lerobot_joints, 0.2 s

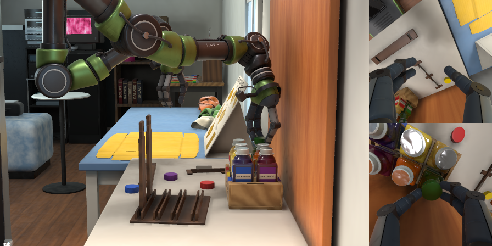R joints -31 43 46 -36 -90 -89, 648 56 150, -3 6 -100, -50 87 7, 31, tips 0 -23 145, 12 25 147, -12 25 146. L joints 18 -10 131 -22 -85 -148, 400 368 210, 4 0 -100, 58 81 2, 52, tips 0 35 145, 12 -34 147, -12 -35 146. Torso joints 723. Base. Camera 475 -1487 425, -2 99 -15, 100 2 0
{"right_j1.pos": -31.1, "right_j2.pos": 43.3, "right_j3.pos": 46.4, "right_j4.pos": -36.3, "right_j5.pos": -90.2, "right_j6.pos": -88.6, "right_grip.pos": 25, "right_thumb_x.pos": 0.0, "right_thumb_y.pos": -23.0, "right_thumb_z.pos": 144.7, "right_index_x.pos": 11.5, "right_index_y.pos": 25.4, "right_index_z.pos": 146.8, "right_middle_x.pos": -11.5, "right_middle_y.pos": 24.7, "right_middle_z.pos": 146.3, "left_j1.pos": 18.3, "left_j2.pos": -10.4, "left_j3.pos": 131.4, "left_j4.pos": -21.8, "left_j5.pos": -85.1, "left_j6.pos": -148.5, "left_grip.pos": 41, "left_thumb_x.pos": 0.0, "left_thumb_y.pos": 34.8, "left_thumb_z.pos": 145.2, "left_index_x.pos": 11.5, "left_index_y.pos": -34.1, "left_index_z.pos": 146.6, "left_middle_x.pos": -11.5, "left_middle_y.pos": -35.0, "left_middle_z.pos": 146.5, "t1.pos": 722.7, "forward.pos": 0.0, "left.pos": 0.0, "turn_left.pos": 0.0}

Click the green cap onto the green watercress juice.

{"right_j1.pos": -31.1, "right_j2.pos": 43.4, "right_j3.pos": 47.3, "right_j4.pos": -36.4, "right_j5.pos": -91.1, "right_j6.pos": -89.1, "right_grip.pos": 27, "right_thumb_x.pos": 0.0, "right_thumb_y.pos": -25.6, "right_thumb_z.pos": 144.7, "right_index_x.pos": 11.5, "right_index_y.pos": 27.9, "right_index_z.pos": 146.7, "right_middle_x.pos": -11.5, "right_middle_y.pos": 27.2, "right_middle_z.pos": 146.2, "left_j1.pos": 17.4, "left_j2.pos": -2.3, "left_j3.pos": 117.1, "left_j4.pos": -24.8, "left_j5.pos": -80.4, "left_j6.pos": -138.8, "left_grip.pos": 37, "left_thumb_x.pos": 0.0, "left_thumb_y.pos": 33.0, "left_thumb_z.pos": 145.1, "left_index_x.pos": 11.5, "left_index_y.pos": -33.2, "left_index_z.pos": 146.5, "left_middle_x.pos": -11.5, "left_middle_y.pos": -32.7, "left_middle_z.pos": 146.5, "t1.pos": 722.8, "forward.pos": 0.0, "left.pos": -0.2, "turn_left.pos": 0.0}
